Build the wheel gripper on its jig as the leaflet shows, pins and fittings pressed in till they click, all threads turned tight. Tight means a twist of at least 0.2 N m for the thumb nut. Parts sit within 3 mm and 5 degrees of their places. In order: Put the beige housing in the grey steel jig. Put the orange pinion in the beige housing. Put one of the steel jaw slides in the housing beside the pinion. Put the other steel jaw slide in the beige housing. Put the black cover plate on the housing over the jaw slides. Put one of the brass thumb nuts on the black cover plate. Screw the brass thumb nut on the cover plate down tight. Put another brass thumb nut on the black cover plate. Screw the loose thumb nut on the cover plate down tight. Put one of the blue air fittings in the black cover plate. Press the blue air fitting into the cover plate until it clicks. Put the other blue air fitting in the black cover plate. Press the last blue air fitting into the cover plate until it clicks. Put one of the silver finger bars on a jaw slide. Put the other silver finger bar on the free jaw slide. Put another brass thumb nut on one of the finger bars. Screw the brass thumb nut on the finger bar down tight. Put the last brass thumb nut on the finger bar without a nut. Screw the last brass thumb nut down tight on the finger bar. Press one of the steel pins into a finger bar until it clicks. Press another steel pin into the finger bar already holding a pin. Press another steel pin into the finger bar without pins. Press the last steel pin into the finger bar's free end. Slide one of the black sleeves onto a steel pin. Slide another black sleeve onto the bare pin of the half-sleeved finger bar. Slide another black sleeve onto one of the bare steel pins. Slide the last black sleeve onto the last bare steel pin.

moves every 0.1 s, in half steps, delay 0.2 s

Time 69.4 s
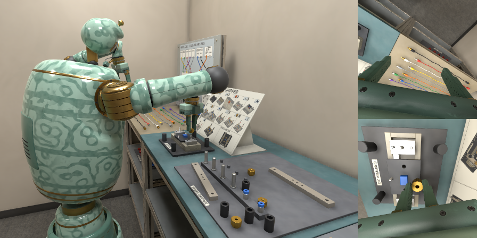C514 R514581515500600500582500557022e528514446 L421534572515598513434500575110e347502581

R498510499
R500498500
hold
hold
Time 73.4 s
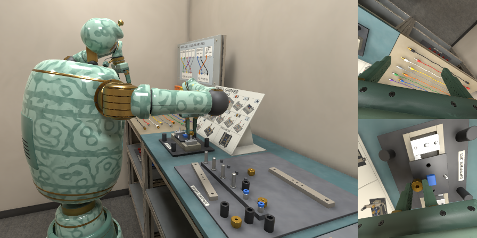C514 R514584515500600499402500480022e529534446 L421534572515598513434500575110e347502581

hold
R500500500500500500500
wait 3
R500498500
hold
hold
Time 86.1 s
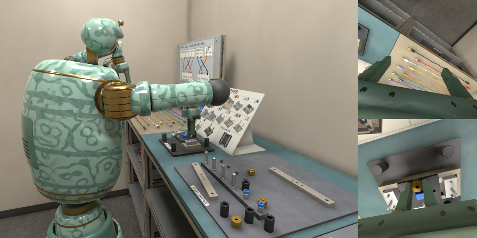C514 R513585515499600500514500401022e530525445 L421534572515598513434500575110e347502581

R502498501500606500500
R502498501500606500500
R502498501500606500500
R502498501500604500500
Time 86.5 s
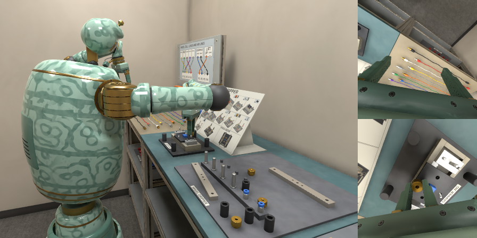C514 R514585515499600500439499420022e530530445 L421534572515598513434500575110e347502581

R502498501500604500500
R501498498500578500500
R501498498500536500500
hold
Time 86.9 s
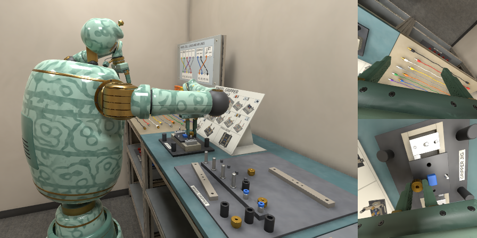C514 R514585515499600500402499479022e530534445 L421534572515598513434500575110e347502581

hold
R501498498500500500510
R501498498500500500509
hold
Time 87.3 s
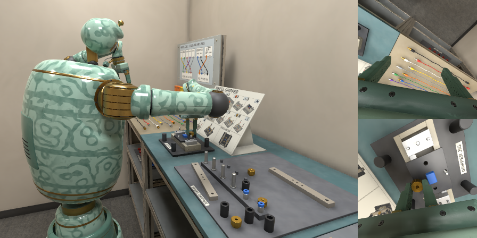C514 R514585515500600500401500483028e530534445 L421534572515598513434500575110e347502581

hold
R498500499500488500500
R498500499500452500500
R500500500500414500500
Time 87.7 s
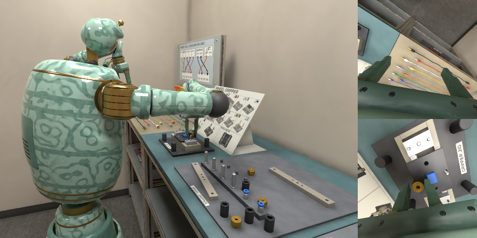C514 R514585515499600500402499480031e530534445 L421534572515598513434500575110e347502581

R501500498500398500500
R501500498501394498500
R501500498501394498500
R501500498500394500500
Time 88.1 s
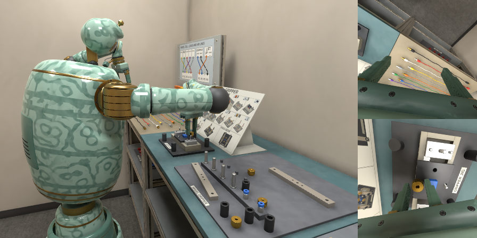C514 R514585515499600500438499422031e530530445 L421534572515598513434500575110e347502581

R501500498500396500500
R500500500500396500500
R500498500500394500500
R498498499500394500500
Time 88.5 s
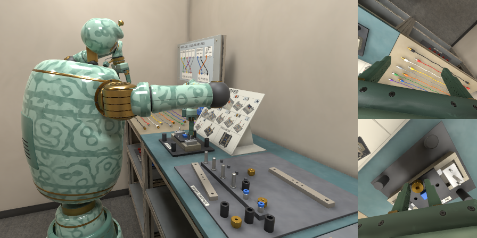C514 R514585515499600500511500401031e530525445 L422534572515598513434500575110e347502581

R498498499500396500500
R500498500500396500500
R500498500500394500500
R501500498500394500500
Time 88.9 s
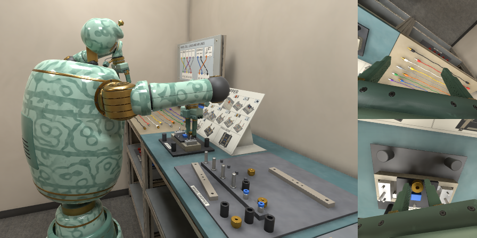C514 R514585515500600499578500438031e529521445 L421534572515598513434500575110e347502581

R501498498502396501500
R500500494499396502500
R501500496500394500500
R500500500500394500500
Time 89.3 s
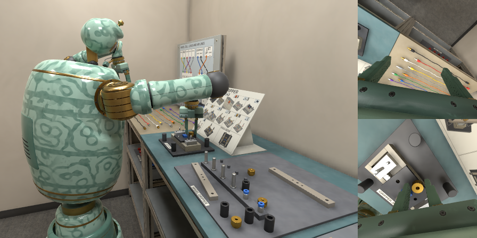C514 R514585515499600500599501511031e529517445 L421534572515598513434500575110e347502581

R498500499500396500500
R501500498500396500500
R501500498500394500500
R501500498500394500500
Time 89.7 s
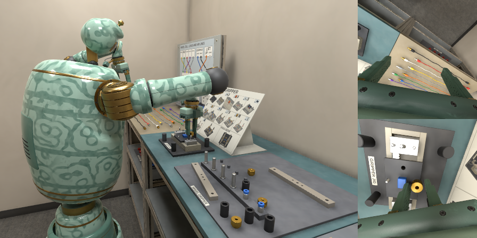C514 R514585515499600500554500584031e528515446 L421534572515598513434500575110e347502581

R501500498500394500500
R498500499500404500500
R500498500500444500500
R500498500500482500500
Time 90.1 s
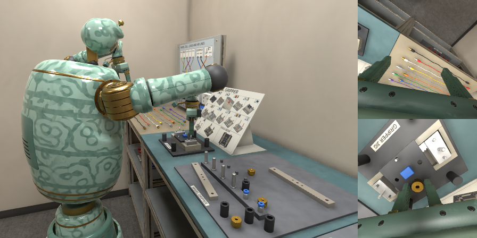C514 R514585515499600500491500600031e528512446 L421534572515598513434500575110e347502581

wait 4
R498500499
hold
hold
R498498499500500500469
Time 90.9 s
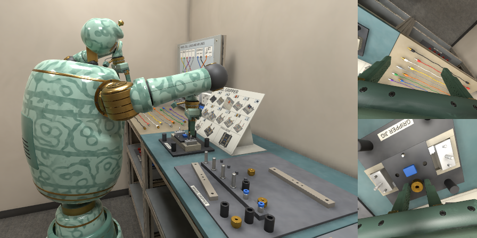C514 R514585515499600500483500599031e528512446 L421534572515598513434500575110e347502581

hold
hold
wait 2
R498498499500526500500
R498498499500568500500
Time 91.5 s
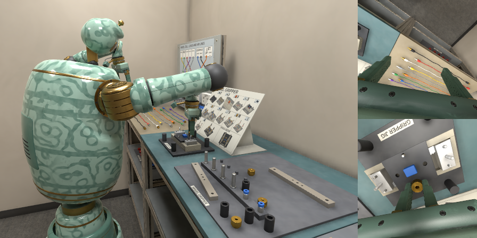C514 R514585515499600500483500599022e528512446 L421534572515598513434500575110e347502581

R498498499500596500500
R498498499500604500500
R498498499500604500500
R498498499500606500500
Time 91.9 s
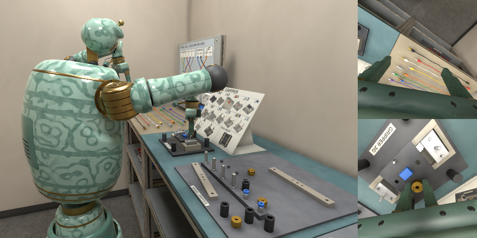C514 R514585515499600500535500594022e528514446 L421534572515598513434500575110e347502581

R497498501498606499500
R499498502498604499500
R499498502500604500500
R499498502501606498500
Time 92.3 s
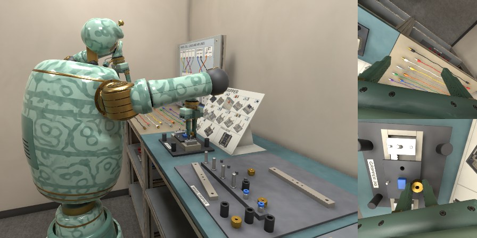C514 R514585515499600499594501533022e529517446 L421534572515598513434500575110e347502581

R499498502501606498500
R499498502501604498500
R499498502501604498500
R500498500501606498500
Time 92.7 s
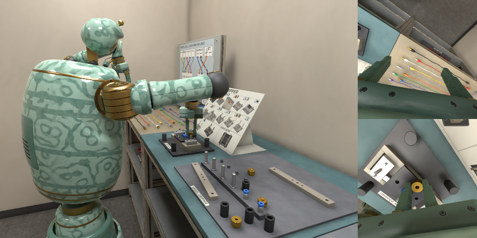C514 R514585515499600499594500465022e529520445 L421534572515598513434500575110e347502581

R500498500501606498500
R500498500501604498500
R500498500501604498500
R500498500501606498500
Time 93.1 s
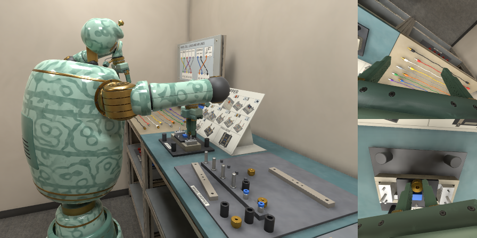C514 R514585515499600500542500409022e530524445 L421534572515598513434500575110e347502581

R500498500501606498500
R500498500500604500500
R500498500500604500500
R500498500500604500500
